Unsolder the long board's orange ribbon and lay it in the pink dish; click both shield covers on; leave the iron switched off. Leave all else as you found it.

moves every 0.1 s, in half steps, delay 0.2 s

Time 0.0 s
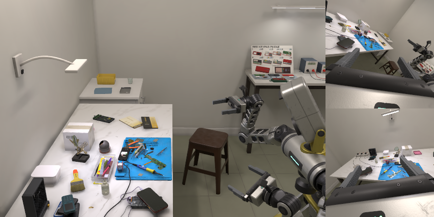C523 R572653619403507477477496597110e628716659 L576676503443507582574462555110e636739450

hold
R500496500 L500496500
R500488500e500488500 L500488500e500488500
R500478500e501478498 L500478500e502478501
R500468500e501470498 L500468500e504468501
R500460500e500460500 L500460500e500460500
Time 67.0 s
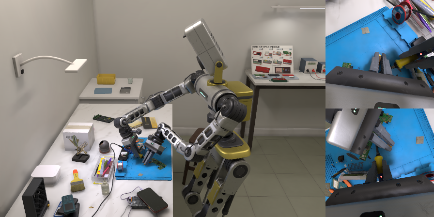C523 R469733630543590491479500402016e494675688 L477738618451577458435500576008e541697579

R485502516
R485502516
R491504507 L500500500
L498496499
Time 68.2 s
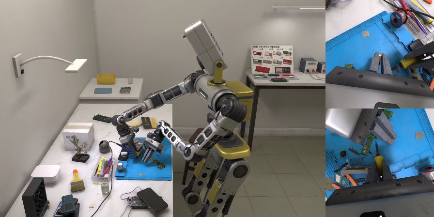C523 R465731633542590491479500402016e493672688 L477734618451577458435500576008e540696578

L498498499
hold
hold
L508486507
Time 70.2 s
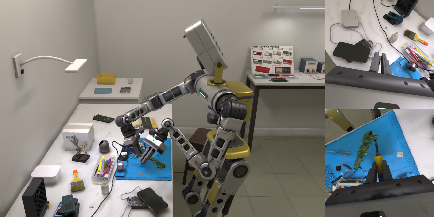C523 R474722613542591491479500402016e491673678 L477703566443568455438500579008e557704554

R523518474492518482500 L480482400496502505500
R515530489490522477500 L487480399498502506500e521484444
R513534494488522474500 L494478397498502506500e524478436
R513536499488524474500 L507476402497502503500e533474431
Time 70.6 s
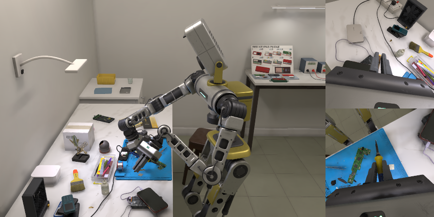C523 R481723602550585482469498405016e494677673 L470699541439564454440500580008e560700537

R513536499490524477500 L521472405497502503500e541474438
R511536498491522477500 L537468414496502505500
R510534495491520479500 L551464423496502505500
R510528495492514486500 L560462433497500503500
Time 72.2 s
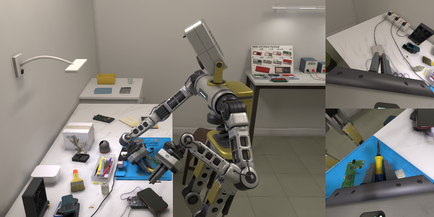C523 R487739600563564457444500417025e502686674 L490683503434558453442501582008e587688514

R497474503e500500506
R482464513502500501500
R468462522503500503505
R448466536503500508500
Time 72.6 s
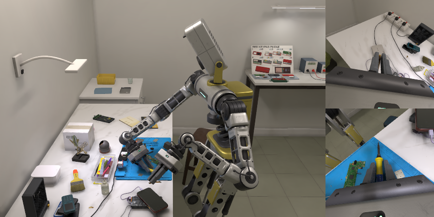C523 R486735601563564457444500417025e501686675 L490683503434558453442501582008e587688514

R438474545507500509500
R447482538505500508500
R465490525504502506500
R482496513
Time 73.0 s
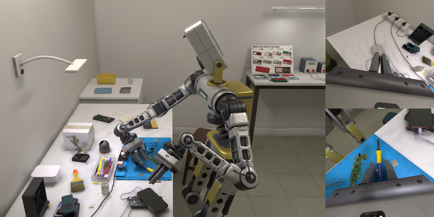C523 R476728608560569459443500417030e497681678 L490683503434558453442501582008e587688514

hold
hold
hold
R507508503488504508470
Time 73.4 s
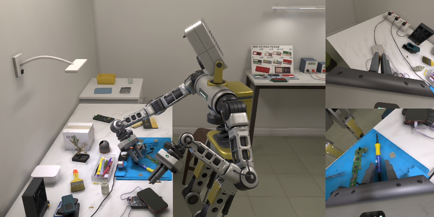C523 R471727611558571460443500418030e495679678 L490683503434558453442501582008e587688514

R514516508476508519500
R517518511472508522500
R518516509473508520500
R518516509473510520500
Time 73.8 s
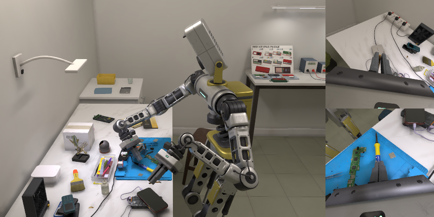C523 R474729612550571450440486421000e501684689 L490683503434558453442501582008e587688514

R516516508473510520500
R507516503
R499518497495500502500
R494522493
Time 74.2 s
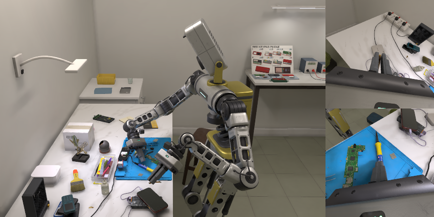C523 R477733614536566434439463430000e510689699 L490683503434558453442501582008e587688514

R494524493500500500500
R492522499 L498500499
R490524503
R487524506 L496502499500500500500
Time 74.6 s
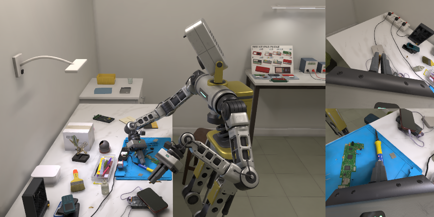C523 R476735613536564432440461430000e510689697 L490682503433558453442501582008e587688514

R486522510
R490512509
R505498504
R510484508
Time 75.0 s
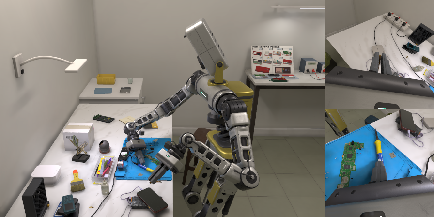C523 R475735614537564432440461430000e509689697 L490683503433557453442500582008e587688514

R510472508504502500530
R501476503512500492500
R493484495520500482500
R489488494526500478500
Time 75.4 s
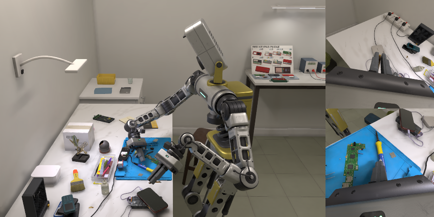C523 R477731616536566434439464430018e509687699 L490683503433558453442500582008e587688514

R489488494526500478500
R489488494526500478500
R491488495525500480500
R495492496516500487500
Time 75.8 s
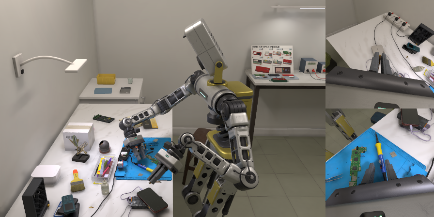C523 R474728614548570447435488425030e501683690 L490683503433558453442501582008e587688514

hold
hold
R500486500
R499468502
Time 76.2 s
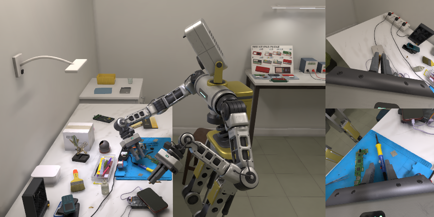C523 R473727614554571454434500425030e498681686 L490683503433558453442501582008e587688514

R496450505497506501500
R492442510498514499500e504496529
R485444516496524499500
R483452523496530499500
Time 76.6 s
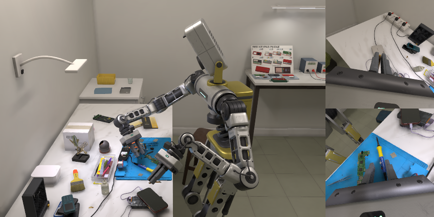C523 R473719614552571451432499427030e498679691 L490683503433558453442500582008e587688514

R479456526496534500500
R479458526494536500500
R479460528494536498500
R477462527496534499500
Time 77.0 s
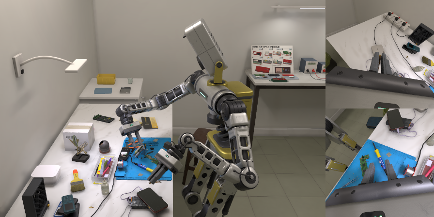C523 R469709619541569440419498442030e500679699 L490683503433558453442500582008e587688514

R477460527496534500500
R479460528494536500500
R478460530494536500500
R476460529496534499500
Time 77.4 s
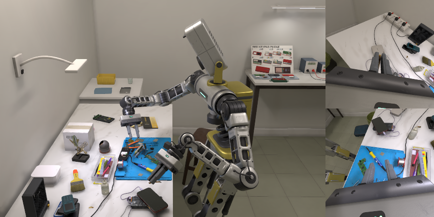C523 R464700625523567429406497466030e505677710 L490683503433558453442500582008e587688514

R476460529496534499500
R475460531494536500500
R477460532494536500500
R477460532496534500500
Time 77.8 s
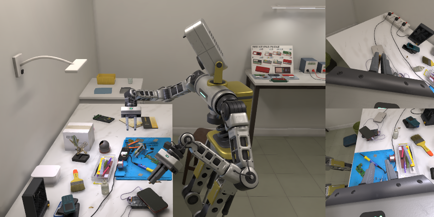C523 R458690632501563423400497497030e512673721 L490683503433558453442500582008e587688514

R477460532496534499500
R477460532496536499500
R476460534496536500500
R476460534494534500500
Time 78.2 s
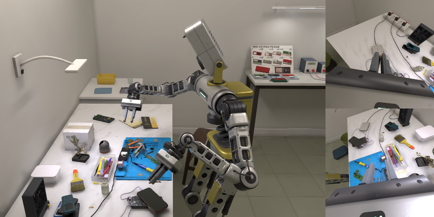C523 R454682639482561423402497520030e515670727 L490683503433558453442500582008e587688514

R479462533494534500500e516482519
R480466529496532499500
R485474522498524499500
R490484515498516499500
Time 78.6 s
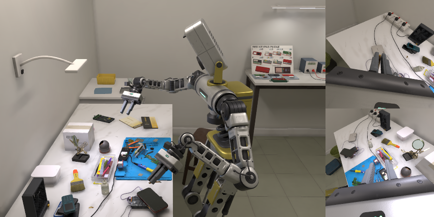C523 R448672647460558429413499549030e520664733 L490683503433558453442501582008e587688514

R495492507
hold
hold
R500500500
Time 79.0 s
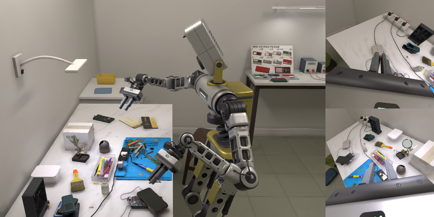C523 R446669650453557433418500557030e520663734 L490683503433558453442501582008e587688514

hold
B500500496
B499500489
B498500480
R501500503 L499500502 B498500472
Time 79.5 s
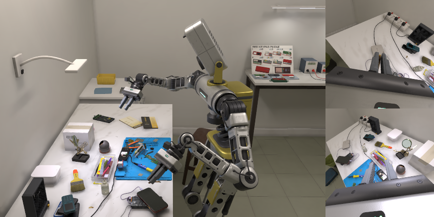C523 R447669651453557433418500558030e521663735 L489683504433558453443500582008e586688514

B498500465
B497500458
B496500451
L499498502 B496500444
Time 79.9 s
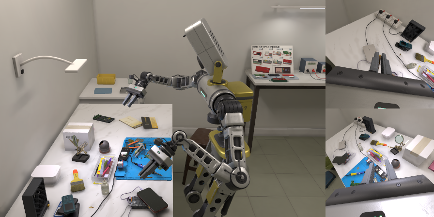C523 R452669666446557439425500566030e535662741 L477683515428558461452501588008e575688515

B496500439
R499502502 B495501434
L500500500 B495501429
B495500425
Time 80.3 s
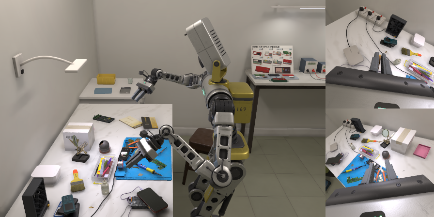C523 R464669689435557450439500579030e560662748 L460683537422558475470501595008e556688518

R500500500500502500500 B495500423
L499500502 B494500421
B494501419
B494501419
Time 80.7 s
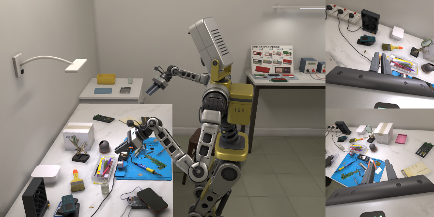C523 R482669712426557465457500590030e584662750 L447683563419558491490501599008e540688524

R500500500 B495501419
B495500420
B494500422
B494500425
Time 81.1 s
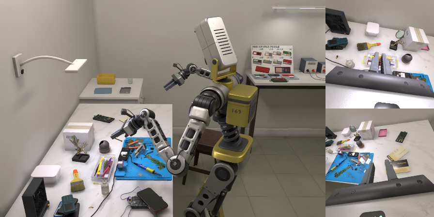C523 R513669737419557487484500599030e626662743 L438683603420558514518501598008e514688542

B495500428
B496500432
B496501437
L501500498 B496501443
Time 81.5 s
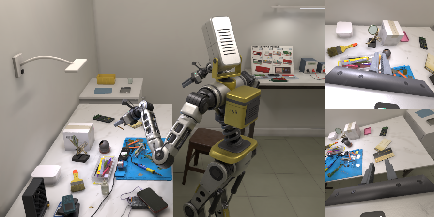C523 R543669749418557505506500600030e654662730 L440683636425558532539501592008e500688559

R498500499 B496500449
B497500455
L500500500 B497500462
R498500499 B498500470
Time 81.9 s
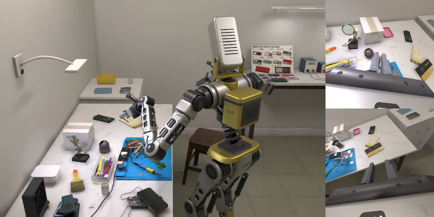C523 R565669754420557518522500597030e671662717 L445683658431558544554501584008e492688573

L499500497 B498500478
B499500486
R498500499500498500500 L499500497 B500500493
B506500492
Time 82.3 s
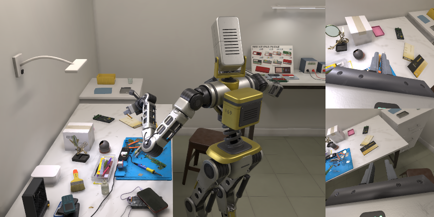C523 R575669754422557524529500596030e678662711 L448683667434558548559501580008e490688578

B518500481
L500502504 B533499465
B546498451
R500502504 L500502506 B554497442
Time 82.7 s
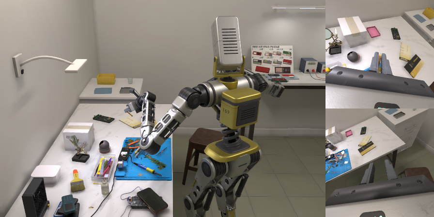C523 R579669761423557528534500594030e680662711 L448683682437557553565500576008e484688592

B557497439
R502500501 B555497441
B548497448
B537498459
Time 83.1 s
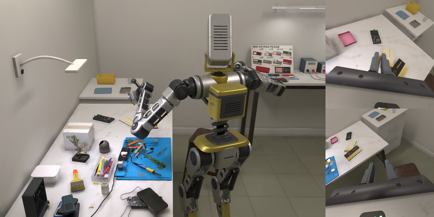C523 R595669783429557542551500586030e685662716 L451683730448558563577501564008e470688634

B524499474
R499498497 L500498496 B510500489
R497498497 L498498493
hold
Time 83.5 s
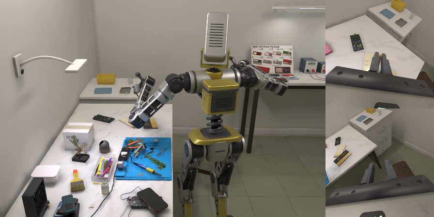C523 R604669793433557547558500581030e687662718 L456683753454558567582501557008e466688655

hold
hold
hold
R500500500
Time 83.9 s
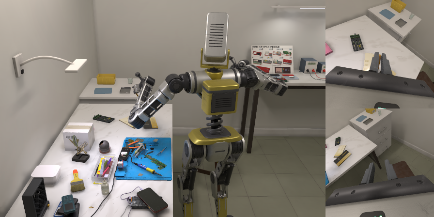C523 R603669792433557547558500581030e687663717 L456683751453558567582500557008e466688654

hold
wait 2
L485506501500496500500
L464512504500490500500
L439520502499484497500
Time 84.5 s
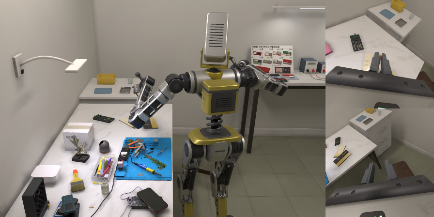C523 R603669793433557548558500581030e687663717 L455683751453558567582501558008e466688654

L418528497499478497500e503502499
L412530479499472497500e505504491
L414530461500468496500e506504483
L420528442498466495500e507504475
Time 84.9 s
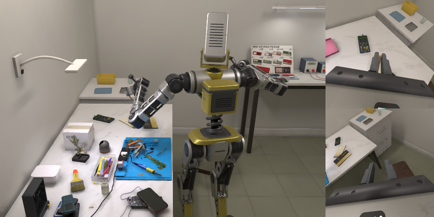C523 R603669793433557548558500581030e687663717 L439689750444559558571500570008e466688653

L423528432497464497500e510506474
L422534436497464497500e510506480
L417538443497464497500e507506492
L414542450499464497500e504504501
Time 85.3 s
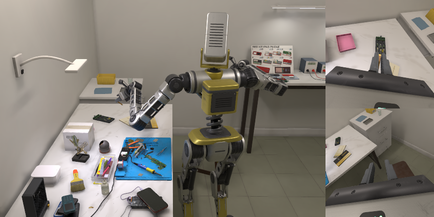C523 R603669792433557547558500581030e687663717 L423695738434562543553499585008e468689649

L413546454499466497500e500502511
L412550456497466497500e499502519
L413552458498466495500
L418550462500468496500
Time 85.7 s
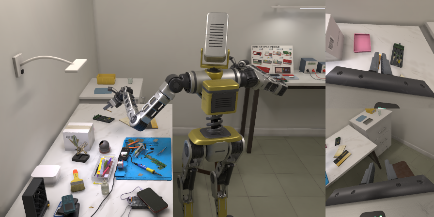C523 R603669792433557548558500581030e687663717 L401706725426565520526499597008e469689650

L426544463499472497500
L446534473498478499500
L465522485498486499500
L484510492
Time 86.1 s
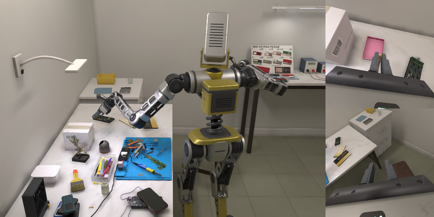C523 R603669792433557548558500581030e687663717 L386716718426567504505500600008e466688656

L494502498500498500500
hold
hold
L482508502
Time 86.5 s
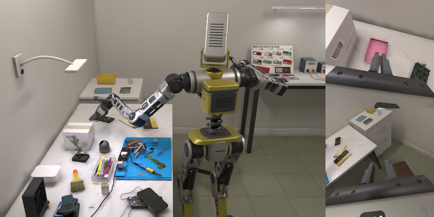C523 R603669792433557548558500581030e687663717 L383717716426567501501500600008e466688657

L461520502
L441536503
L430546503
L439552502
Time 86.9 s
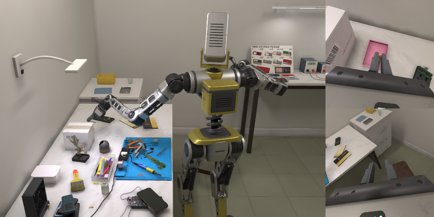C523 R603669792433557548558500581030e687663717 L376722717426567501501500600008e464685662

L456554503502502501500
L474554501
L485548501
L493532502
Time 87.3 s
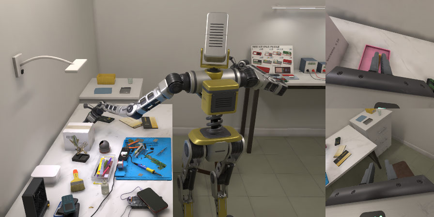C523 R603669793433557548558500581030e687663717 L366732717426567502502500600008e461682671

L497516501
L500508500
L500502500500500500518
L500500500
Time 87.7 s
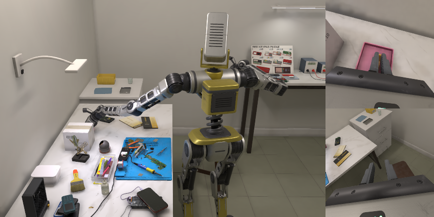C523 R603669792433557548558500581030e687663717 L364738717426567502502499600008e461680677

hold
hold
L500498500
L502492501
L503480499
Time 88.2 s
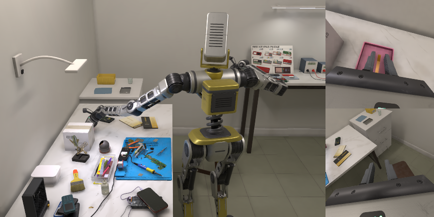C523 R603669793433557548558500581030e687663717 L364738717426567502502499600026e461680677

L505454498
L513430501e500512460
L530418501e505516453
L545416500
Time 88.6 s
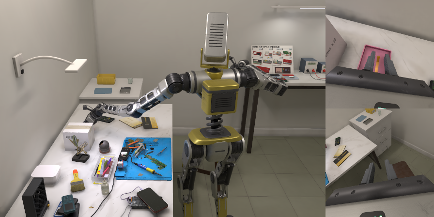C523 R603669792433557548558500581030e687662717 L366729717426567502502499600026e461681670

L554414499
L558418499
L549432500
L534452500
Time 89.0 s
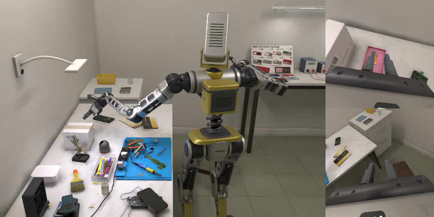C523 R603669793433557548558500581030e687662717 L375712717426567502502499600026e462683662

L517476500
hold
hold
hold
